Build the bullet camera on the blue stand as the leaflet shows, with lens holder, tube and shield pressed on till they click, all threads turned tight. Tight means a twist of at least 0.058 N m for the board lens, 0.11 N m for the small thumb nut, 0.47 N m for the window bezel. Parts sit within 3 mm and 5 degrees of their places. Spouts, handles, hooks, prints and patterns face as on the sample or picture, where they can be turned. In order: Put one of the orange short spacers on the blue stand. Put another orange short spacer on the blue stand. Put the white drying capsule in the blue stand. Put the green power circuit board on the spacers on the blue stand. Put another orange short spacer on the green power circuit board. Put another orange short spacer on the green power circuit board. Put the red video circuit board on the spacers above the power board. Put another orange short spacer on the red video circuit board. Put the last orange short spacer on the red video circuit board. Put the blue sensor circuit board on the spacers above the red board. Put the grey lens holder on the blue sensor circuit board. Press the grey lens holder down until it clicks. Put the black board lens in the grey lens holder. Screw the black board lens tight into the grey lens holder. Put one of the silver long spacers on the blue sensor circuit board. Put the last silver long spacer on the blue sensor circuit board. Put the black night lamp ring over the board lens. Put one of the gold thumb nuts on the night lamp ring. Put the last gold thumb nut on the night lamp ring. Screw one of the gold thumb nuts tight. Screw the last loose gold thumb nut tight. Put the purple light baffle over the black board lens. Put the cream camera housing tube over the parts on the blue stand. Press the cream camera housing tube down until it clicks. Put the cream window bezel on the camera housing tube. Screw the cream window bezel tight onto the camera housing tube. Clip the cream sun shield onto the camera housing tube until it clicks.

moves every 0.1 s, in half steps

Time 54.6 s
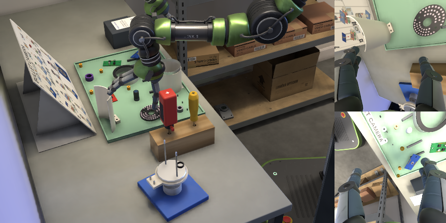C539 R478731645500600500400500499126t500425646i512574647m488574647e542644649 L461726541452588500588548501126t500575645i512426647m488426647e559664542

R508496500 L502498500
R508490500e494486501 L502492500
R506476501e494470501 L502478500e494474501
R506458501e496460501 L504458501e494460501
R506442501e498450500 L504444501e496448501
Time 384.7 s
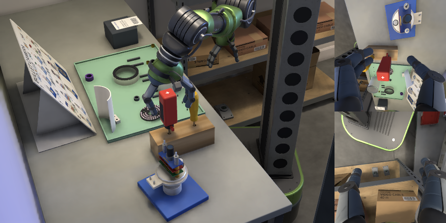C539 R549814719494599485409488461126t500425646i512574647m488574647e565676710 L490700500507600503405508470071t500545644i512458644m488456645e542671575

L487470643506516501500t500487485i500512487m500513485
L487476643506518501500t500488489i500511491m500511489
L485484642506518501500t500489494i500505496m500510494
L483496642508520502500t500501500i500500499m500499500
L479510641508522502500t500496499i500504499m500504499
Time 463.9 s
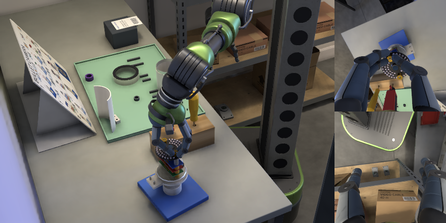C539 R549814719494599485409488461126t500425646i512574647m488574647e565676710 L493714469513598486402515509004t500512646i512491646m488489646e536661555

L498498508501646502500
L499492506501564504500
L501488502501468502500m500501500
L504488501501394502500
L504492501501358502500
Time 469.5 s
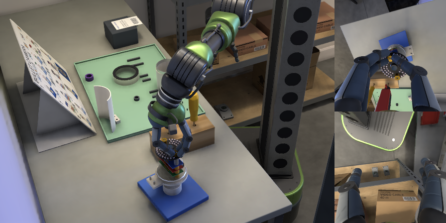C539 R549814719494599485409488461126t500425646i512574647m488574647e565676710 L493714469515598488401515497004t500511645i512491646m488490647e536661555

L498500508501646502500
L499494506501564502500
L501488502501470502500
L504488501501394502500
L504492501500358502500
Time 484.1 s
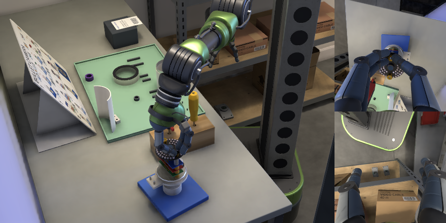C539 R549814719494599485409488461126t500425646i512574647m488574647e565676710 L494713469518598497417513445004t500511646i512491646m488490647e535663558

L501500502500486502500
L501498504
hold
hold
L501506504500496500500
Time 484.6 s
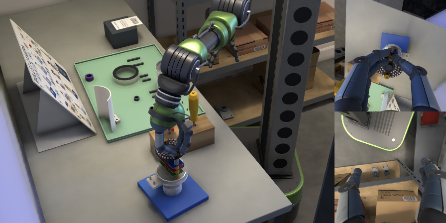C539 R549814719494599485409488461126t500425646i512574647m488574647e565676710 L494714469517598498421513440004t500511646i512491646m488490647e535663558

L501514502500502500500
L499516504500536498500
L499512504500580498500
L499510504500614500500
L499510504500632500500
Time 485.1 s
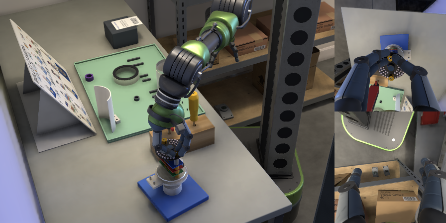C539 R549814719494599485409488461126t500425646i512574647m488574647e565676710 L493715469517598492406514468005t500512646i512491646m488489647e536662557

L499506504501638502500
L499502506501626502500
L501494504501554502500
L502484500501472502500m500503499
L504484499500408500500t500498500m500504499
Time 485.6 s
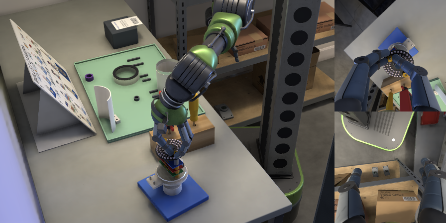C539 R549814719494599485409488461126t500425646i512574647m488574647e565676710 L493715469510598485404513525006t500512646i512491646m488488647e537660553

L504486501500378500500m500504499
L505492503498366500500
L507496504498370501500m500499500
L503498503497406503500t500501500
L502498500497446503500
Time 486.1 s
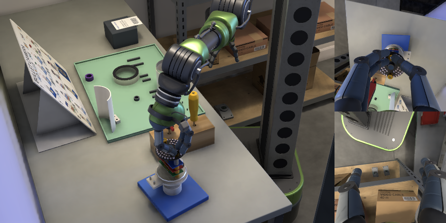C539 R549814719494599485409488461126t500425646i512574647m488574647e565676710 L494713469518598497417514445003t500510646i512491646m488491646e535663558

hold
L501498502500494500500
hold
hold
L501506502500498500500
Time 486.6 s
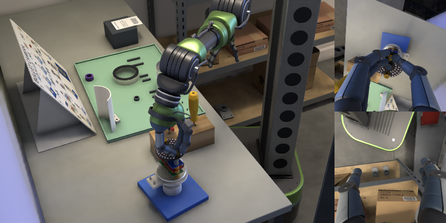C539 R549814719494599485409488461126t500425646i512574647m488574647e565676710 L494713469518598498423513438004t500511646i512491646m488490646e535663558

L502516500500504500500
L500516500500540500500
L500512500500582500500
L500510502500616500500m500501500
L499506504500632500500t500499500m500502500
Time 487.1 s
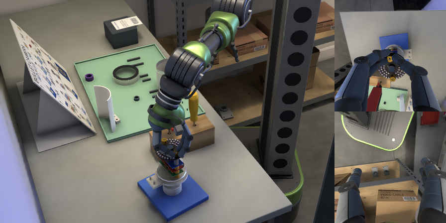C539 R549814719494599485409488461126t500425646i512574647m488574647e565676710 L493715468516598491404514475006t500512646i512491646m488488647e536662557

L499506504500636500500m500503500
L499502506501624502500t500498500
L501494504501554502500m500504499
L502484500501472502500
L504484499500408500500t500498499m500505498
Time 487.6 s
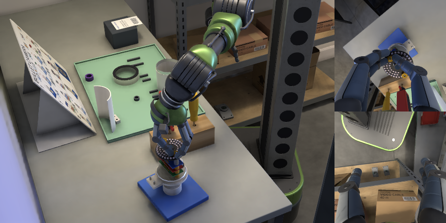C539 R549814719494599485409488461126t500425646i512574647m488574647e565676710 L493714468511598486402513517005t500512646i512491646m488489647e537660553

L504486501500378500500
L505492503500368502500t500498499
L505496503498372501500t500500499m500499500
L503498503498406501500t500501500m500498501
L502498500498446501500
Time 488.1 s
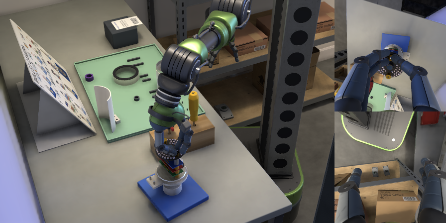C539 R549814719494599485409488461126t500425646i512574647m488574647e565676710 L494713469518598498420514441003t500511645i512491646m488491646e535663558

hold
hold
hold
hold
L503508503
L501516502500508500500
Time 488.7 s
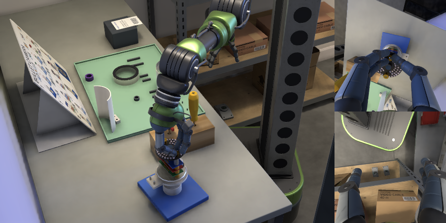C539 R549814719494599485409488461126t500425646i512574647m488574647e565676710 L494714469518598498424513437003t500511645i512491646m488490647e535663558

L500516502500542500500
L500512502500584500500
L499510504500616500500
L497508503500632500500t500500501
L497506503502638500500
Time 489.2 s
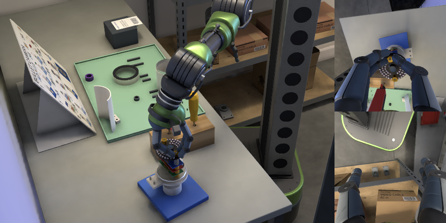C539 R549814719494599485409488461126t500425646i512574647m488574647e565676710 L493715468516598489402514484006t500512645i512491646m488488647e536662556

L499502506501626502500m500503499
L501494504501554502500t500499500
L501484502501472502500m500504499
L504484501502406500500t500498500
L504486501500376500500m500504499
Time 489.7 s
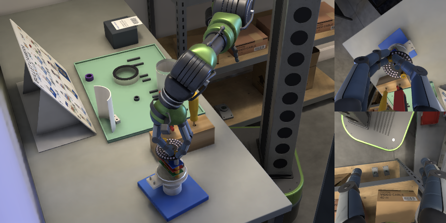C539 R549814719494599485409488461126t500425646i512574647m488574647e565676710 L493714468511598485402513517005t500512646i512491646m488489647e537661554

L506492501498366501500
L505496503498372501500m500499500
L503498503497406503500
Lt500501499
hold
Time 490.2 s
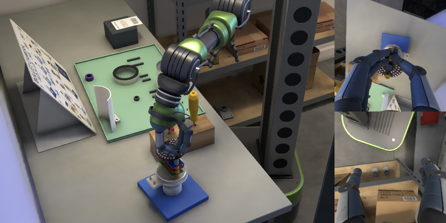C539 R549814719494599485409488461126t500425646i512574647m488574647e565676710 L494713469518598498422513439003t500510646i512491646m488490647e535663558

L501498502500494500500t500501500
hold
hold
hold
L501508502500502500500
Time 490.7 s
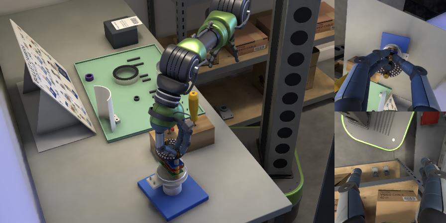C539 R549814719494599485409488461126t500425646i512574647m488574647e565676710 L494713469518598499424513437004t500512646i512491646m488490647e535663558

L501516502500510500500
L501516502500546500500
L499512504500586500500
L499510504500618500500m500501500
L497508505500632500500
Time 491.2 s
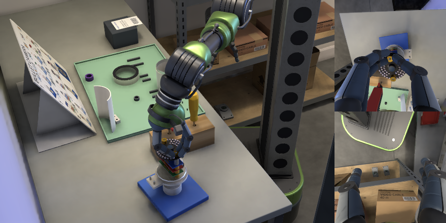C539 R549814719494599485409488461126t500425646i512574647m488574647e565676710 L493715468516598491404514477006t500512646i512491646m488488647e536662557

L499506506500636500500t500498499m500502500
L499502506501624502500
L501494504501554502500m500503499
L502484500501472502500t500498500
L504484501500408500500m500504499
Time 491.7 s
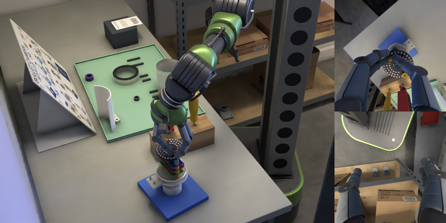C539 R549814719494599485409488461126t500425646i512574647m488574647e565676710 L493714468511598485403513519005t500512646i512491646m488489647e537660553

L504486501500378500500m500504499
L505492503500368502500m500502500
L507496504498372501500m500499500
L503498503498406501500t500501500
L502498500498446501500
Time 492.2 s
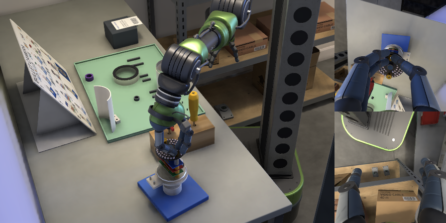C539 R549814719494599485409488461126t500425646i512574647m488574647e565676710 L494713469518598497419514443003t500510645i512491646m488491646e535663558

hold
hold
hold
L503498505
L501504504
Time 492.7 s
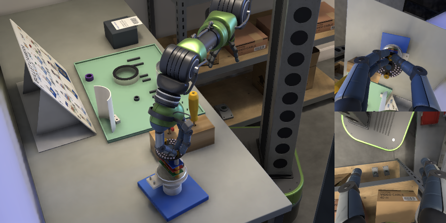C539 R549814719494599485409488461126t500425646i512574647m488574647e565676710 L494713469518598498423513438004t500511645i512491646m488490646e535663558

L501512502500498500500
L500516500500520500500
L500514500500560500500
L500510502500600500500
L499508504500624500500
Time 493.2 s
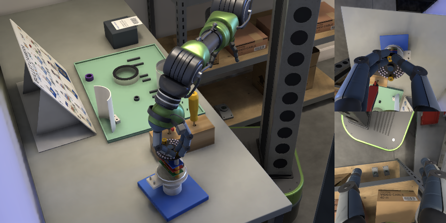C539 R549814719494599485409488461126t500425646i512574647m488574647e565676710 L493715469517598492407513467005t500512645i512491646m488489646e536663557

L499508504502634500500
L500504502502638500500t500499500m500501501
L500498502501594502500
L502488499500514502500t500498500
L503484497500436502500
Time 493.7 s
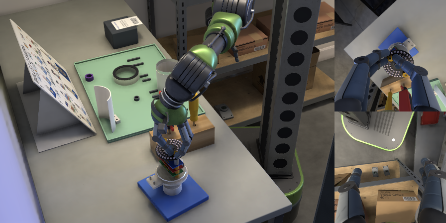C539 R549814719494599485409488461126t500425646i512574647m488574647e565676710 L493715469510598485404514524006t500513646i512491646m488489647e537660553

L504486499500390502500
L504490501500370502500t500497499
L507494506500364502500
L505496503498386501500t500500499
L501498502498428501500t500501500
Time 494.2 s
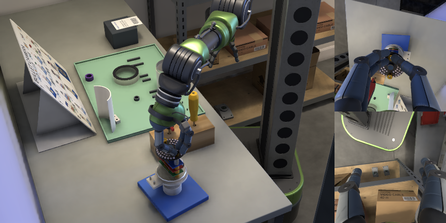C539 R549814719494599485409488461126t500425646i512574647m488574647e565676710 L494713469518598497418514444003t500510645i512491646m488490647e536663558

L502500500498466501500
hold
L501498502
hold
hold
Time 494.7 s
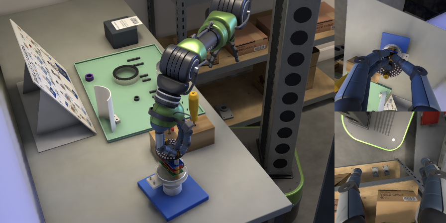C539 R549814719494599485409488461126t500425646i512574647m488574647e565676710 L494713469518598498423513437004t500511645i512491646m488490647e535663558

L501506502500502500500
L501514502500510500500
L500516502500546500500
L498512501500586500500
L498510501500616500500m500500499
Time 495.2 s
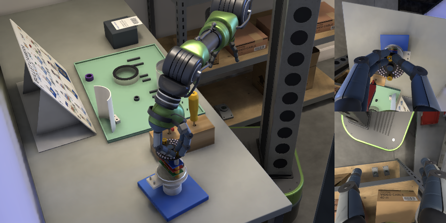C539 R549814719494599485409488461126t500425646i512574647m488574647e565676710 L493715469517598493409513460005t500512645i512491646m488489647e536663558

L497508503500632500500
L499506504502636500500t500499500m500502499
L499502506501626502500
L501492504501554502500m500502499
L501484502501472502500t500496498i500503499m500504498
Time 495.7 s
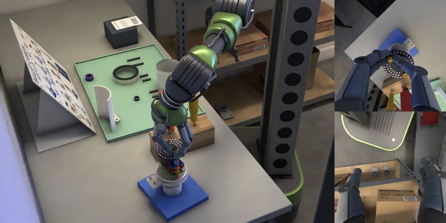C539 R549814719494599485409488461126t500425646i512574647m488574647e565676710 L493715468509598484405513530007t500513646i512491646m488487647e537660552

L504482501500408500500t500492497i500505498m500507498
L504486501500378500500t500494498i500504499m500505499
L505492503500368502500t500499500i500501500m500501500
L507496504498370501500t500504502i500496501m500498501
L505498503498406501500t500505502
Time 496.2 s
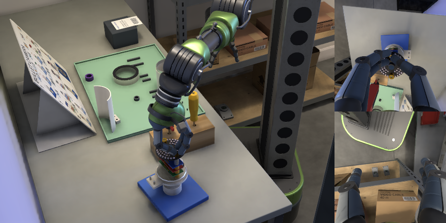C539 R549814719494599485409488461126t500425646i512574647m488574647e565676710 L494713469518598496414514451001t500510645i512492646m488491646e536663557

L502498500498446501500
Lt500501500
L501498502
hold
hold
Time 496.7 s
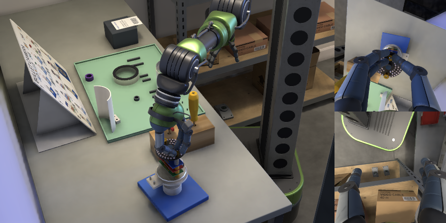C539 R549814719494599485409488461126t500425646i512574647m488574647e565676710 L494713469518598498423513438004t500512645i512490646m488490646e535663558

L501508502
L501516502500508500500
L500516502500542500500
L500512502500584500500
L499510504500616500500
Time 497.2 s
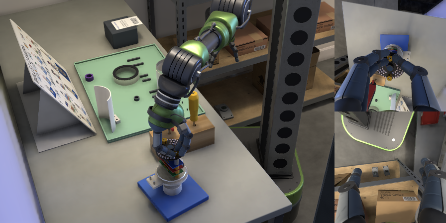C539 R549814719494599485409488461126t500425646i512574647m488574647e565676710 L493715469517598494409513460005t500512646i512490646m488490646e536663558

L499508504500632500500t500499500
L500506502500638500500m500500501
L500502502501626502500t500497500
L501494502501554502500
L502484500501472502500
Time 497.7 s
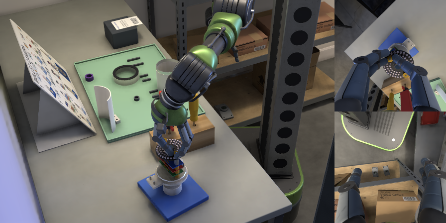C539 R549814719494599485409488461126t500425646i512574647m488574647e565676710 L493715469509598484405513530007t500513646i512490646m488487647e536660553

L504484501502408500500m500503499
L504486501500378500500t500497499m500504499
L505492503500366502500t500497499
L505496503498370501500t500500499m500501500
L503498503498406501500t500501500m500499500
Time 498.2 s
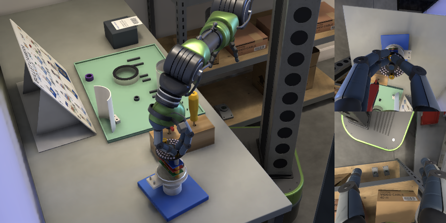C539 R549814719494599485409488461126t500425646i512574647m488574647e565676710 L494713469518598496414514451002t500510645i512490646m488491647e536663557

L502498500498448501500
hold
hold
hold
hold
L501506502500496500500
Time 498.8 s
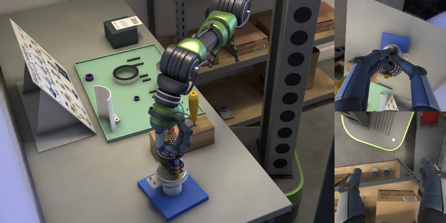C539 R549814719494599485409488461126t500425646i512574647m488574647e565676710 L494713469518598498422513438004t500511645i512490646m488490647e535663558

L501514502500502500500
L500516502500538500500
L500512502500582500500
L499510504500614500500
L499510506500630500500m500501500
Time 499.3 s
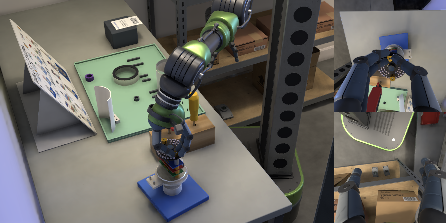C539 R549814719494599485409488461126t500425646i512574647m488574647e565676710 L493715469516598491404514475005t500512646i512490646m488490646e536662557

L499508504500636500500
L500502502501626502500t500499500
L501494502501556502500m500502500
L504484501501472502500m500503500
L504484501500408500500
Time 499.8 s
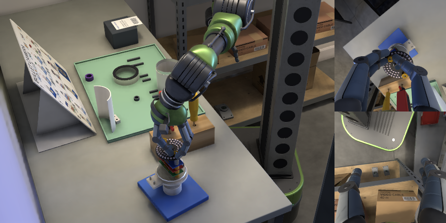C539 R549814719494599485409489461126t500425646i512574647m488574647e565676710 L493714468511598486402513517006t500513646i512490646m488488647e537660553

L503486503500378500500t500498499m500504499
L505492503500368502500t500498499m500502499
L505496503498370501500m500500499
L504498501498406501500m500499500
L502498500498446501500
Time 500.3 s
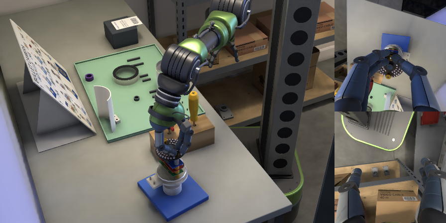C539 R549814719494599485409488461126t500425646i512574647m488574647e565676710 L494713469518598498421514441003t500511645i512490646m488491646e535663558

hold
hold
hold
hold
L501504502
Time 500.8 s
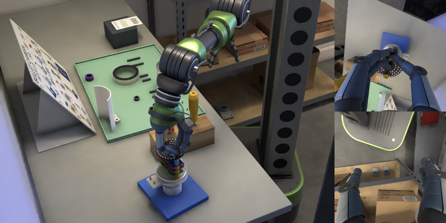C539 R549814719494599485409488461126t500425646i512574647m488574647e565676710 L494713469518598498424513436003t500511645i512490646m488490647e535663558

L501512502
L501516502
L503518503
hold
Lt500501501
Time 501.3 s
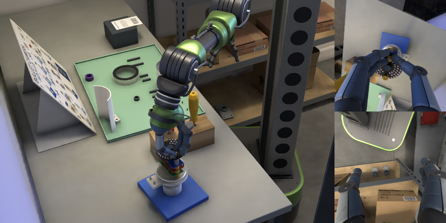C539 R549814719494599485409488461126t500425646i512574647m488574647e565676710 L494715469518598498424512436004t500511645i512490646m488489647e535663558

Lt500501501
Lm500502500
L503510505m500503499
Lm500504499
Lm500505499
hold
L503510505502508499500m500506498
L503510505502522499500
